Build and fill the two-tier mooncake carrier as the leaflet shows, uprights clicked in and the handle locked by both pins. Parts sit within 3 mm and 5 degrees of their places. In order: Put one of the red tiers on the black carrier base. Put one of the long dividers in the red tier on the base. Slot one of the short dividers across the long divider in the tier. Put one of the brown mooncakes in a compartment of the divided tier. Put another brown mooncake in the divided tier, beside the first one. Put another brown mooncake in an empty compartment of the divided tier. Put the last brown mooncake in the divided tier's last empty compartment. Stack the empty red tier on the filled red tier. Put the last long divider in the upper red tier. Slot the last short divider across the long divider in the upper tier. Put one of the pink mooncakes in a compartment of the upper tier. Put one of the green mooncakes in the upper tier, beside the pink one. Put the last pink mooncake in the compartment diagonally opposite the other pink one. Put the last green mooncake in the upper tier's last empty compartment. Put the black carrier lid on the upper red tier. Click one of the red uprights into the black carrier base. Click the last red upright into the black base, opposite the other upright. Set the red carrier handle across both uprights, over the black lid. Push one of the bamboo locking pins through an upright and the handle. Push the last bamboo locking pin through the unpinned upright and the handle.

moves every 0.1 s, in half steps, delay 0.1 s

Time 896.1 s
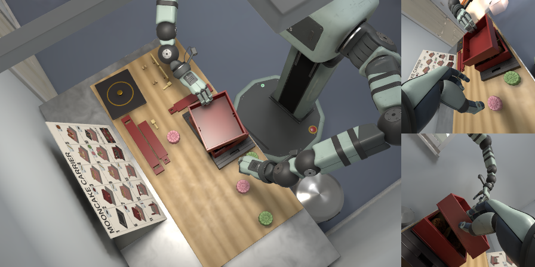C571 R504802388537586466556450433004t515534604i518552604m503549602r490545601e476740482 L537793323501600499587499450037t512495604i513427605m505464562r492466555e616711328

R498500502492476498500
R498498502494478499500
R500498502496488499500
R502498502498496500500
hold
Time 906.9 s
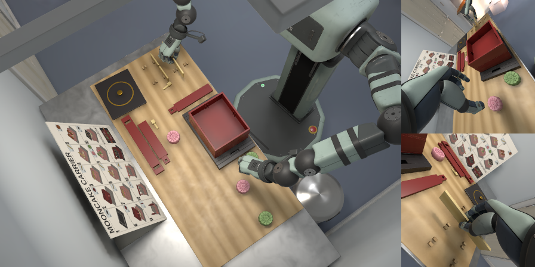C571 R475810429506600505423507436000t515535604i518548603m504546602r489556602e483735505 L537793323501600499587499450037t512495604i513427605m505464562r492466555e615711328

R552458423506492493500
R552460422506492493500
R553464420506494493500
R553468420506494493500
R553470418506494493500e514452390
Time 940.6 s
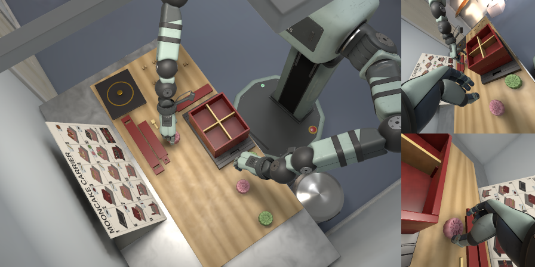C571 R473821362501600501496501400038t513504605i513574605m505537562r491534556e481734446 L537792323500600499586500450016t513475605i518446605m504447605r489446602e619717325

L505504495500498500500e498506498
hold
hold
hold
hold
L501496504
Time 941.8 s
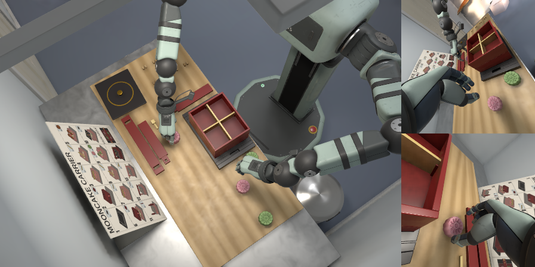C571 R473822363500600501495501400038t513504605i513574605m505537562r491534556e480734446 L537793323500600499587500450016t513475605i518446605m504447605r489446602e620717325

R500524500498504500500
R500530502
R502526502
R502520502
R502512502
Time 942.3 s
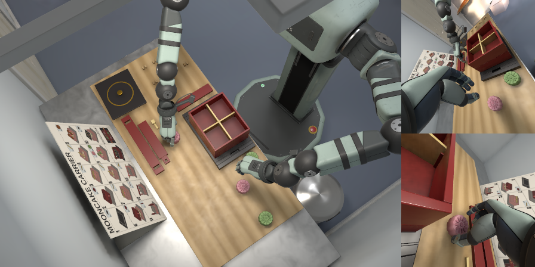C571 R473828362501600500494500400038t513504605i513574605m505537562r491534556e481738445 L537793323500600499587500450016t513475605i518446605m504447605r489446602e620717325

R502506502
hold
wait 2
Rt500502500i500497500
Rt500505500i500494500
Rt500508500i500496500
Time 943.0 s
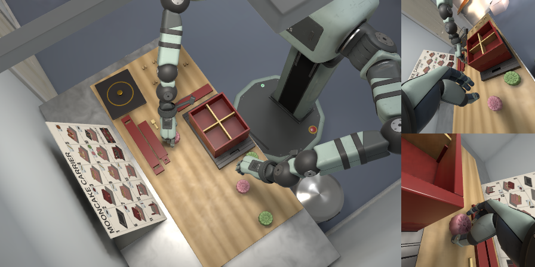C571 R473829362501600500494500400035t513506605i513572605m505537562r491534556e481739445 L537793323500600499587500450016t513475605i518446605m504447605r489446602e620717325

Rt500508500i500496500
Rt500502500i500495500
Rt500497500i500499500
Rt500502500i500497500r500500499
Rt500506499i500496499m500500497r500500497
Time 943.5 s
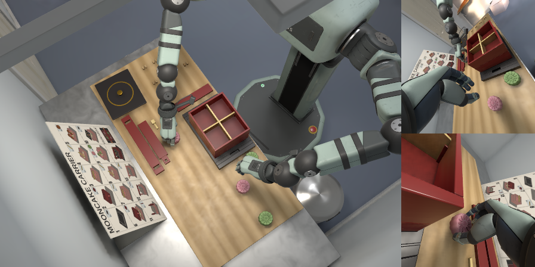C571 R473829362501600500494500400030t513509605i513568606m505537562r491534556e481739445 L537793323500600499587500450016t513475605i518446605m504447605r489446602e620717325

Ri500495499
Rt500506499i500494499
Ri500493500m500500497r500500498
Rr500500498
Rm500500497r500500498
R502492502
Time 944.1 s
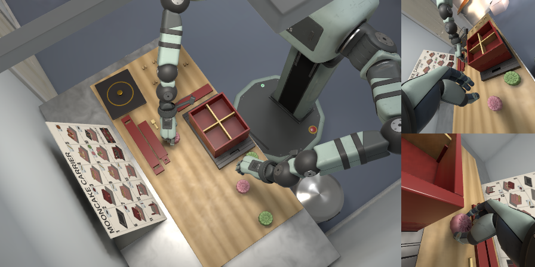C571 R473829362501600500494500400027t513512604i512566605m505537557r491534551e481739445 L537793323500600499587500450016t513475605i518446605m504447605r489446602e620717325

R502484502
R503466503r500501499
R505444503500502500500
R511424507e498456518
R520410511500502500500e498450526
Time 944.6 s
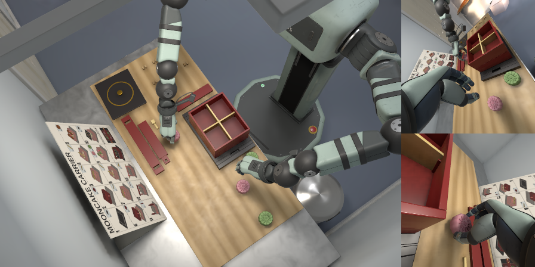C571 R474818363500600500493500400026t513512604i512565605m505537556r491535550e480731448 L537793323500600499587500450016t513475605i518446605m504447605r489446602e620717325

R534406514t500507499i501494499
R546408516500502500500
R558418523
R572430526500502500500
R580452528500504500500
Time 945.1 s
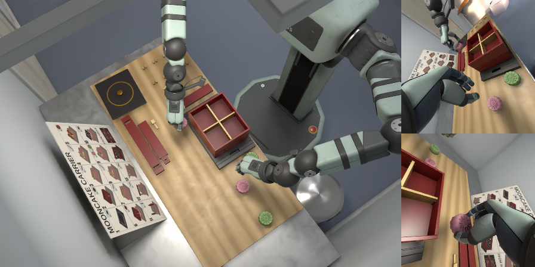C571 R485797367500600500491500400025t513513604i513565605m505537556r491535550e482716456 L537793323500600499587500450016t513475605i518446605m504447605r489446602e620717325

R585478531
R572506526
R540532515e494520488
R515536507500502498500e493526486
R503520505
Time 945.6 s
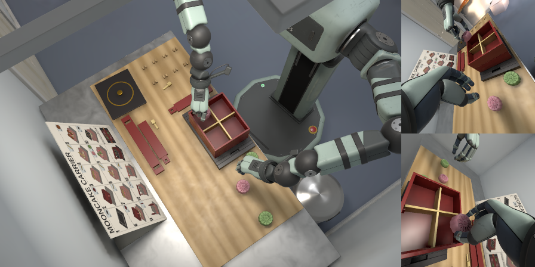C571 R502798373500600500489500401024t513514604i513565605m505537556r491535550e482715456 L537793323500600499587500450016t513475605i518446605m504447605r489446602e620717325

R502504502500500500500
hold
hold
R499510504
R499526504500498500500
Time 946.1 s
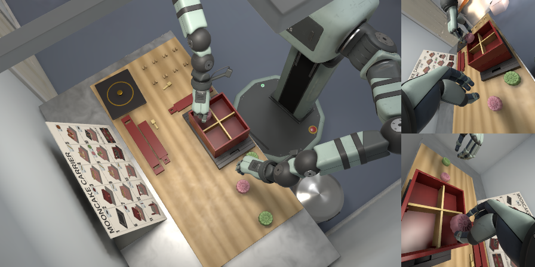C571 R502798373500600500489500401024t513514604i513565605m505537556r491535550e482715455 L537792323500600499587500450016t513475605i518446605m504447605r489446602e620717325

R499536504
R500536502
R500534502
R502530502
R503520503500500502500
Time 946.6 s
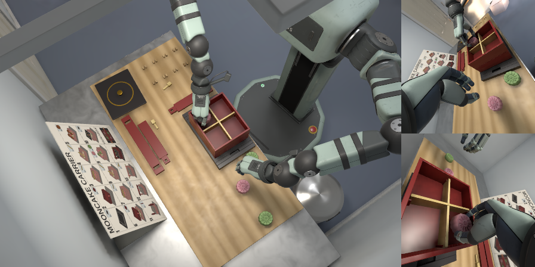C571 R501808373501600500490500401024t513514604i513564605m505537556r491535550e481721453 L537793323500600499587500450016t513475605i518446605m504447605r489446602e620717325

R503512503
R502506502
hold
hold
hold
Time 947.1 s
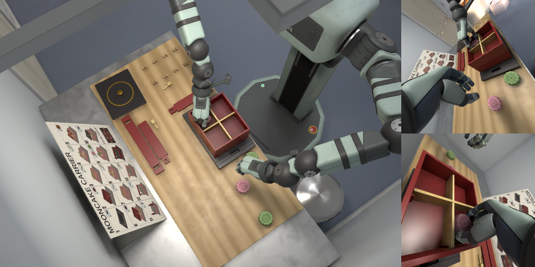C571 R502811373500600500490500401026t513512604i513566605m505537556r491535550e481722452 L537793323500600499587500450016t513475605i518446605m504447605r489446602e620717325

Rt500502500i500497500
Rt500499500i500500501
Ri500501500
hold
Rt500499500i500501499
Rt500499500i500501500
Rt500495500i500505500
Rt500494500i500506500m500500503r500499503
Rm500500505r500499504
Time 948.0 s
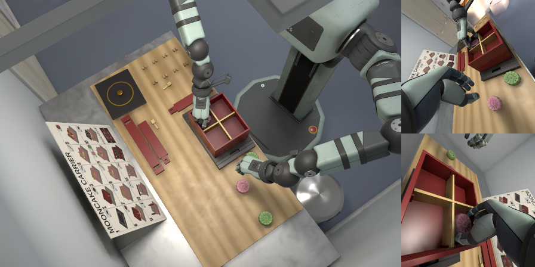C571 R502811373500600500490500401032t512508604i513570605m505537556r491534551e481722452 L537793323500600499587500450016t513475605i518446605m504447605r489446602e620717325

Rm500500505r500499504
Rr500500503
Rm500500502
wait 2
Lt500501500i499498501
Lt500508501i499490502m500506495r500504498
Lt500521502i497478502m501516480r501516487
